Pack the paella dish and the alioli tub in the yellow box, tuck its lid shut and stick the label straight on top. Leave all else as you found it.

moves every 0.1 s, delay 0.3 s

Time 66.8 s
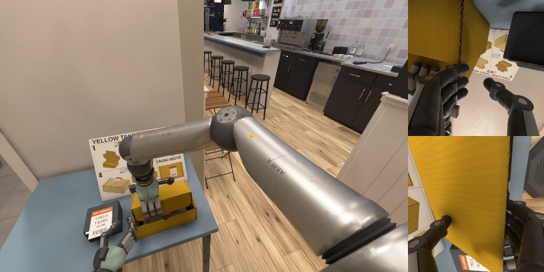C534 R449653358495599516532517407080t500450644i523547647m500547647r477548646e518551332 L429655337500505600400506499024t500522645i523480647m500480646r477480646e380616222

hold
Rt500504501r500495501
Li500495502
Rt500503501i500499499m500498500r500496500
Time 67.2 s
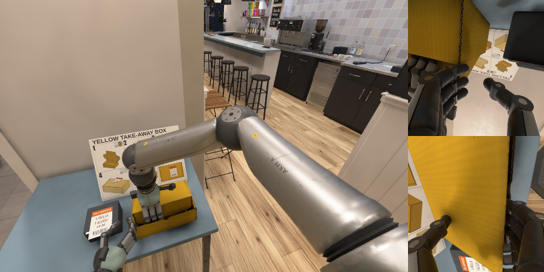C534 R449655358493598521531522408080t500450645i523547647m500547647r477548647e519551333 L429655337500505600400506499024t500522645i523480646m500480646r477480646e380616223

R501504499r500497500
R501504499496500499500t500502501i500501500m500500501r500498500
R501505498495500498500t500501501i500503500m500501500r500500501 L502506500
R502505497494500498500t500502501r500499500 L502505499
R502504496493500498500t500499501i500505500m500503500r500502500 L500501494
R502504496493500498500t500501501i500503501m500501500r500499500 L498496488i500495501
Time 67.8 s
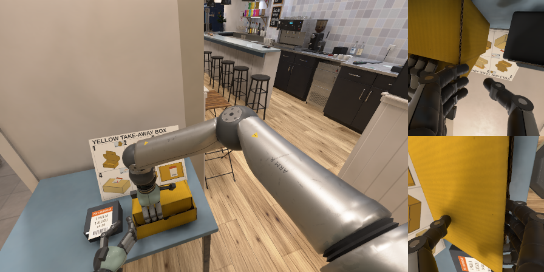C534 R450655357494598519532520407083t500449645i523549646m500549647r477549647e519552333 L429655336500505600400506499024t500522645i523480647m500480646r477480646e380616222

R502505495494500498500t500498501i500504500m500504500r500502500 L496492484498501504500
R502506495495500498500t500497500m500504500r500503500 L494490485497501507500t500501500i500500499m500499500r500499500
R502508496t500497500i500502500m500503500 L494494490495502511500i500503498
R502510496 L493498494493503514500t500502500i500503499m500499500
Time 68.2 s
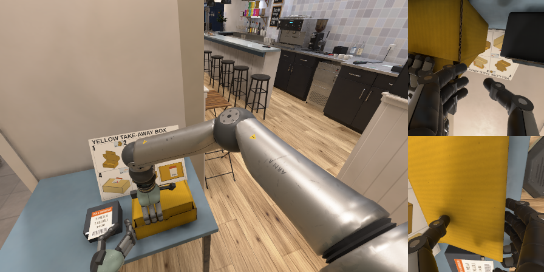C534 R450656355496599511532512406088t500446646i523553647m500552647r477551647e518552332 L428653331500507600400503500024t500522645i523475648m500480646r477480646e377613218

R502510497t500499500 L494500495492503516500t500501500m500499500r500499500
R501509498 L494501495492503516500t500501500m500499500
R501509498500500500500 L494501495492504516500e489483499
R501508498 L494502495491504515500t500501500i500499500m500499500r500499500e490483500
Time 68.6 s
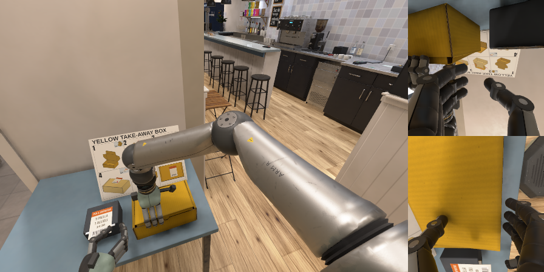C534 R451659354497600509532510406094t500443645i523555647m500555647r477554647e517554332 L425652328501517599401483504026t500523645i523478647m500479646r477479646e372607215

R501508498t500501500 L494501496491503515500e492485499
R501508499 L494501496492503516500t500501500m500499500r500499500e493487499
Rt500502500 L494502496492503516500
R501506499 L494502496491503515500r500499500
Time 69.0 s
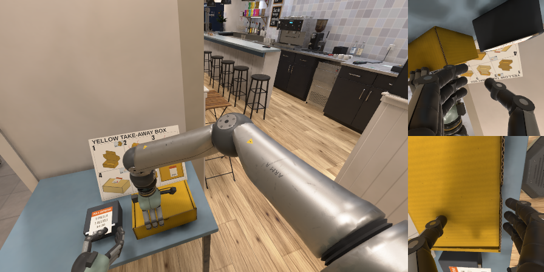C534 R450661354496599511532512406095t500442645i523555647m500555647r477554647e517555332 L422653326501530596409462513028t500524645i523478647m500478646r477478646e367600215

R501501499t500503501 L494501496491503515500
R501493499t500503501i500499500m500499500 L494501496492503515500t500501500i500499500m500499500r500499500
R502481500t500506501i500498500r500499500 L495501495492503515500
R504471504500500500500t500509501i500496500m500497500r500497500 L495500494492503516500t500501500
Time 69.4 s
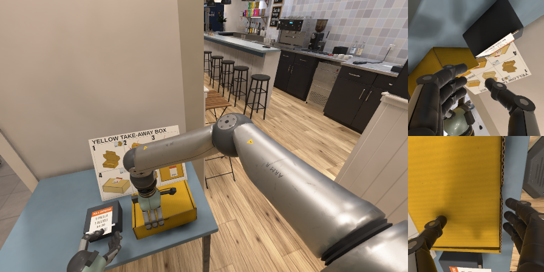C534 R451660354496599512532512406095t500442644i523555647m500555647r477554647e518555332 L419654324497541591421443523029t500524645i523477647m500477647r477477646e365595214

R510472517503500501500t500516500i500492500m500493500r500493500 L496500494492504516500
R517478532506500502500t500500499i500498500m500498500r500499500 L496501495492503515500t500501500i500499500m500499500r500499500
R519483540508500503500t500499500i500497500m500497500r500497500 L495501497492503516500
R520486542508500503500t500500499i500495500m500495500r500495500 L496502496491503516500
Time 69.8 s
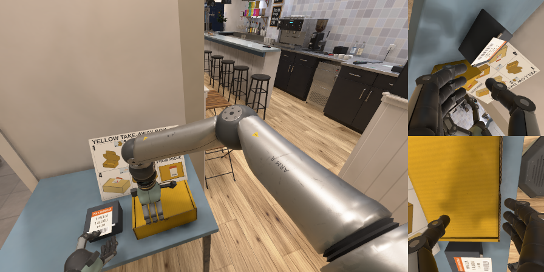C534 R453650358496599512532513406083t500451646i523551647m500552647r477551647e521549333 L417654322491550586438430535031t500525645i523476647m500477647r477477646e364592214

R520488542508500503500t500506500i500491500m500491500r500491500 L495502495491503515500
R520488543509500503500t500510500i500489500m500489500r500490500 L495501495492503515500
R519489540508500503500t500509500i500489500m500489500r500489500e517493503 L495501495492503515500e500498511
R518489536507500503500t500507500i500488500m500489500r500489500 L496501495493503514500
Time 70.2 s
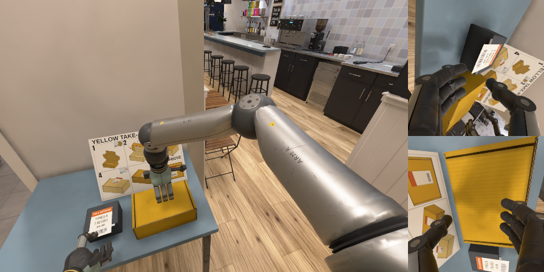C534 R461644376492597524531525408076t500452645i523545647m500546647r477546647e531545335 L414655320482558580458422547032t500526645i523476647m500476647r477476647e364591216

R513492526506500502500t500506500i500488500m500488500r500488500 L497501496495502510500
R509495516504500501500t500508500i500488500m500488500r500488500 L499501497497501506500
R504497508t500510500i500488500m500488500r500488500 L500501498498500503500
Rt500512500i500488500m500488500r500488500
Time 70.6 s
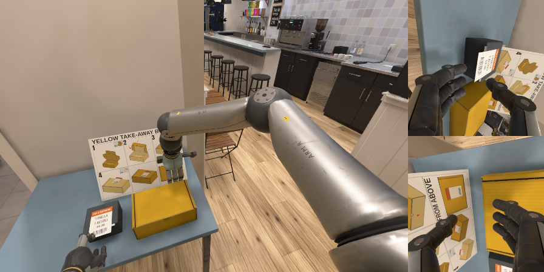C534 R468639392488593534530536412053t500461645i523532647m500532647r477533647e537542337 L411655318474561575475421556032t500526645i523476647m500476647r477476647e363590219

Rt500512500i500493500m500493500r500492500
Rt500512500i500495500m500494500r500494500
Rt500505499i500498499m500497499r500497499
Rt500508497i500494498m500493498r500493498
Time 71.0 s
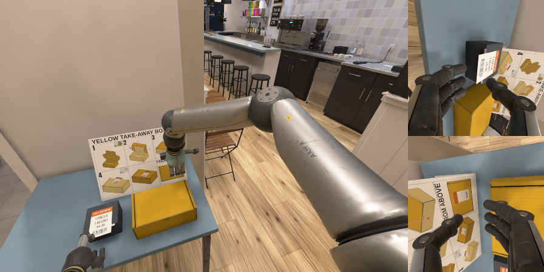C534 R469638394488593535530537412028t500473645i523518647m500519647r477519647e538542337 L411655318472562573478421558032t500526645i523476647m500476647r477476647e364590220

R501500499t500501500i500499500m500498500r500498500
Rt500504501i500499501
hold
Rt500501500i500499500m500499500r500499500
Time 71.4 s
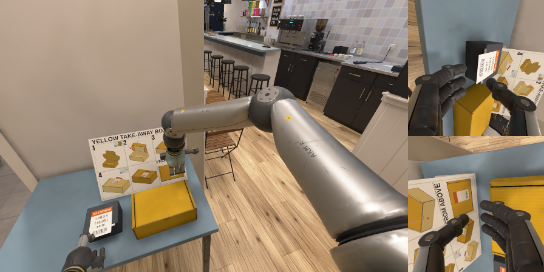C534 R469638394488593535530537412016t500481644i523515646m500514646r477514646e538542337 L411655318472562573478421558032t500526645i523476647m500476647r477476647e364590220

Rt500502500i500500499m500501500r500500499 L501501500
Ri500499500m500500499r500500499 L500503502
Ri500500501m500501500r500501500 L499506505t500499500i500501500m500501500r500501500
Rm500500501 L498510510
Rm500500501 L498513513t500498500i500502500m500502500r500502500
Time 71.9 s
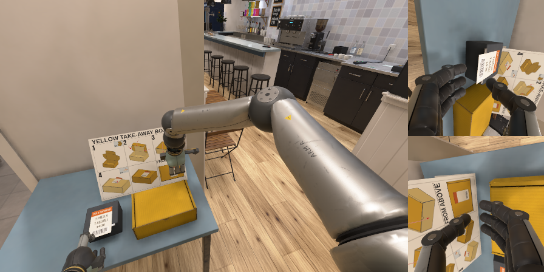C534 R469638394488593535530537412014t500483645i523514646m500515646r477514646e538542337 L411656319472562573478421558032t500526645i523476647m500476647r477476647e364590221

Ri500500499 L498514515t500496499i500502499
L497512514t500499500i500501500r500501500
L497507513i500501500
L497503511t500497500i500502500m500502500r500502500
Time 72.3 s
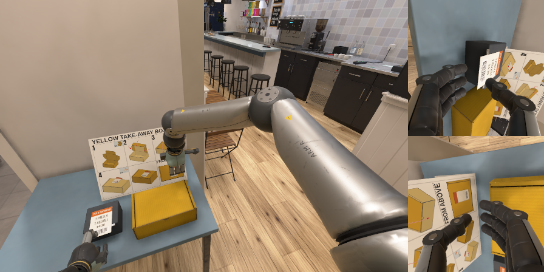C534 R469638394488593535530537412013t500484645i523514647m500515647r477515646e538542337 L410661324472562573477421558029t500524645i523477647m500477647r477477646e366593224

L497501510t500498500
L497501508t500495500i500505500m500505500r500505500
L498500505t500496500i500505500m500505500
L499500502t500499500i500501500m500501500r500501500
